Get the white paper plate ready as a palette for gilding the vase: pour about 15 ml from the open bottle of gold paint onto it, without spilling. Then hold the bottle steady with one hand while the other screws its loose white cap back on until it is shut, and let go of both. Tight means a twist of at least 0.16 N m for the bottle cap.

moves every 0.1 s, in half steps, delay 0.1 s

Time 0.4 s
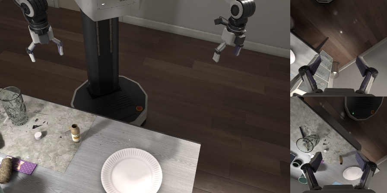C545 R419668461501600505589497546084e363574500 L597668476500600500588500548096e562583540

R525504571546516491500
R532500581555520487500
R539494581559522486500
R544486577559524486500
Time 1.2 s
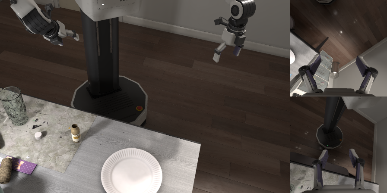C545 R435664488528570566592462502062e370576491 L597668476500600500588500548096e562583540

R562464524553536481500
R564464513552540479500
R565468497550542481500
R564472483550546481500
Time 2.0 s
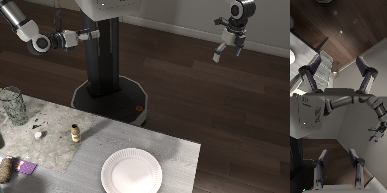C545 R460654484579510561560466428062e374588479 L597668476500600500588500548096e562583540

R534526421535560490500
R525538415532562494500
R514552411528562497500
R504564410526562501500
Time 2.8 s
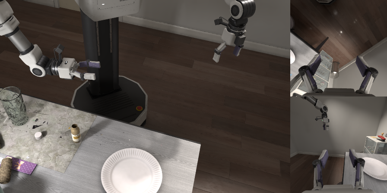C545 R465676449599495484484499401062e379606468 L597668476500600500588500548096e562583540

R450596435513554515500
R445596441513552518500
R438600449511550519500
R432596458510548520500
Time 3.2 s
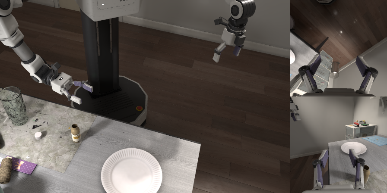C545 R454696436587508451450505414062e383616464 L597668476500600500588500548096e562583540

R430592465510546520500
R434584474510540520500
R447566482507532517500
R462544488505524514500
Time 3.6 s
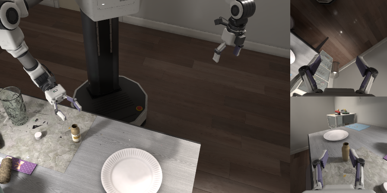C545 R441715429567522429427502431062e388625461 L597668476500600500588500548096e562583540

R479522495503514508500
hold
hold
hold
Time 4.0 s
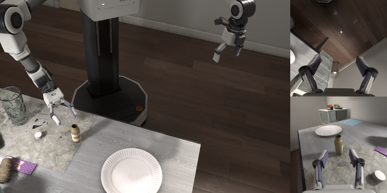C545 R437719428560526425422500437062e390628460 L597668476500600500588500548096e562583540

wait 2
R501496504
hold
R500496503
hold
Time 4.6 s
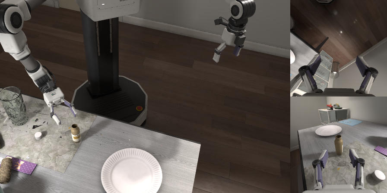C545 R437719428560526425422500438062e390628460 L597668476500600500588500548096e562583540

hold
R501498502
R506500495
R513502488
R523508473
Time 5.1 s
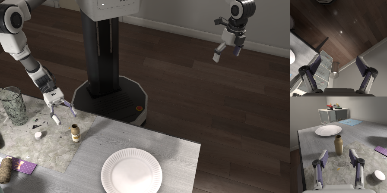C545 R437719427560526425422500438062e391628460 L597668476500600500588500548096e562583540

R531512465
R538514457
R540514453
R535512460
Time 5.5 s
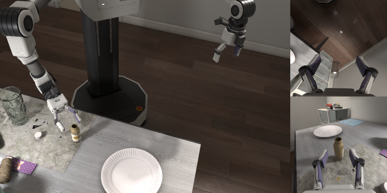C545 R443722420561526425422500437062e402630457 L597668476500600500588500548096e562583540

R528508470
R517504480
R512502489
R505500496
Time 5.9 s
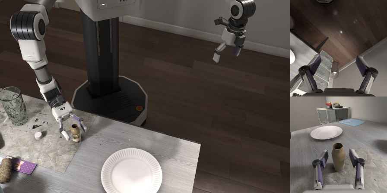C545 R449724412561526425422500437062e411632456 L597668476500600500588500548096e562583540

hold
hold
R500498503500500500460
R500498503500500500460
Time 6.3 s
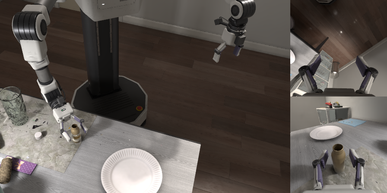C545 R450725412560526425422500438062e412632456 L597668476500600500588500548096e562583540

R501498502500500500460
R501498502500500500460
R501498502500500500490
R500498503500500500490
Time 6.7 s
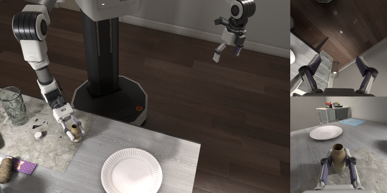C545 R450725412560526425422500438032e412632456 L597668476500600500588500548096e562583540

R500498503500500500490
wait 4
R500490503
R503480500
R515468494502500499500
R532462486504500495500
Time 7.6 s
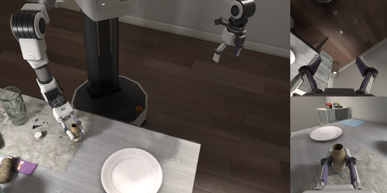C545 R450723411560526425422501438032e411630456 L597668476500600500588500548096e562583540

R556464474509498491500 L501498504
R579472462512496486500
R596480452515496484500
R604484449517498483500
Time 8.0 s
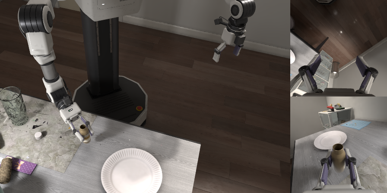C545 R463717405564527428423511437032e418625457 L597668476500600500588500548096e562582541

R608484448517498483500
R608484448519498481500
R607486449519498481500
R605488448520500480500
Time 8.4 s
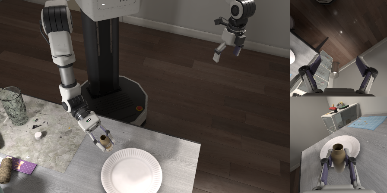C545 R485714393569527432427529438032e435626459 L597668476500600500588500548096e562582541

R603494452529504472500
R598502458537508463500
R585514470545514457500
R572520477550518456500
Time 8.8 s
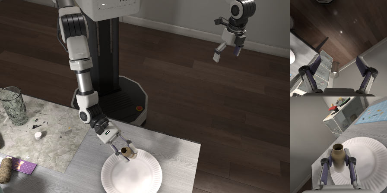C545 R506714383573526436435557449032e447635462 L597668476500600500588500548096e562582541

R549516486540516463500
R530512493528512474500
R513506501515506487500
hold
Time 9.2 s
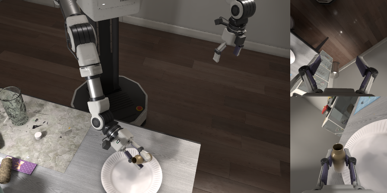C545 R515718380572526436447580473032e453646465 L597668476500600500588500548096e562582541

hold
hold
hold
hold
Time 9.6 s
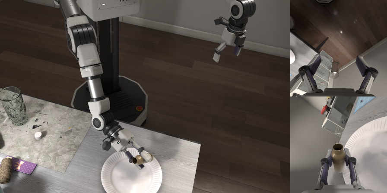C545 R515718380572526436448581474032e454647465 L597668476500600500588500548096e562582541

hold
R495496504
hold
hold
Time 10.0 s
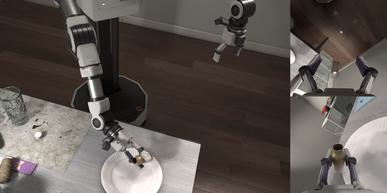C545 R515718380572526436448581474032e453647465 L597668476500600500588500548096e562582541

hold
hold
hold
hold
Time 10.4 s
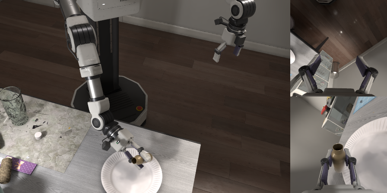C545 R515718380572526436448581474032e453647465 L597668476500600500588500548096e562582541

hold
hold
hold
R501500504505502494500
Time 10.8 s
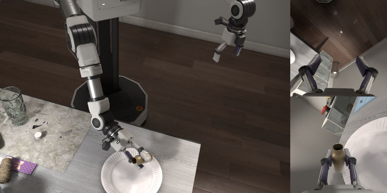C545 R515718380572526436448581474032e453647465 L597668476500600500588500548096e562582541

R501504504513504488500
R501508504521508482500
R501508502528510477500
R501506502530512473500
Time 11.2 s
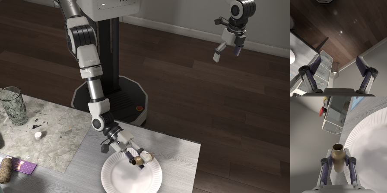C545 R515720380572526436455588485032e453648465 L597668476500600500588500548096e562582541

R500506503530512473500
R498504501530512473500
R498504501530510473500
R498500501525508477500
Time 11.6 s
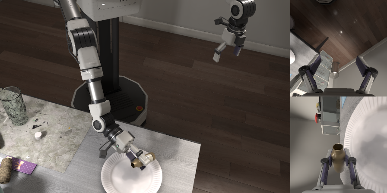C545 R516722379572526436473596508032e453651466 L597668476500600500588500548096e562582541

R498498501518506484500
R500498503509504491500
hold
hold
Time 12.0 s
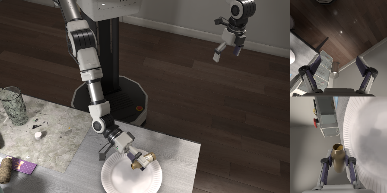C545 R516722379572526436483597520032e453653466 L597668476500600500588500548096e562582541

hold
hold
hold
hold
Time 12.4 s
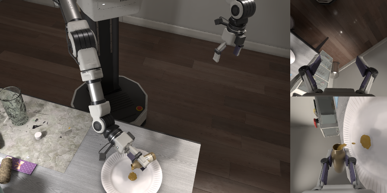C545 R516722379572526436483597520032e453653466 L597668476500600500588500548096e562582541

R499494506
hold
hold
hold
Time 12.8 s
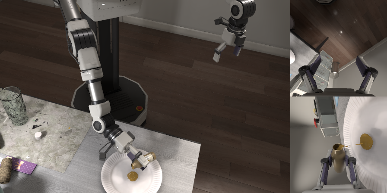C545 R516722379572526436483597520032e453652466 L597668476500600500588500548096e562582541

hold
hold
hold
hold
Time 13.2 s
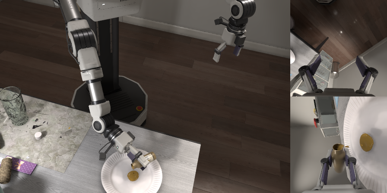C545 R516722379572526436483597520032e453652466 L597668476500600500588500548096e562582541

hold
hold
R500496503503502498500
R498496501506502495500
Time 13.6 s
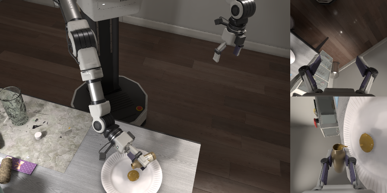C545 R516722379572526436483597520032e453652466 L597668476500600500588500548096e562582541

hold
R498498504
hold
hold
